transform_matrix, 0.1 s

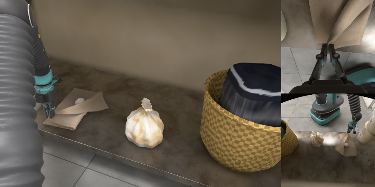R 149 625 213, 0 0 -100, 80 -60 0, 6. Camera 156 -227 870, 36 74 -57, 91 -41 5
matrix: 0.603 0.798 -0.001 0.149 0.798 -0.603 0.001 0.625 0.000 -0.001 -1.000 0.213; gripper: 0.006

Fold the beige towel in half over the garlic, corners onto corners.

matrix: 0.603 0.797 -0.003 0.138 0.797 -0.603 0.004 0.632 0.001 -0.005 -1.000 0.199; gripper: 0.008
